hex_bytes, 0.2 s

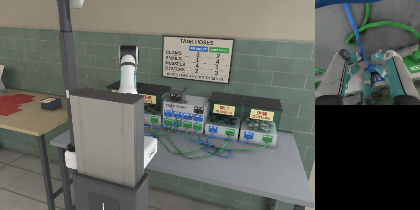R -119 706 1639, 16 90 41, 5 -43 90, 38, tips 0 -29 147, 27 -9 146, 17 23 146, -15 19 145, -27 -9 146. Base. Camera 751, 1 34 94, 100 -2 0

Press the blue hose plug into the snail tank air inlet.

800800800800800800CF28008548007B58167FE7C97BD7FE84179C7FB850816800800800800
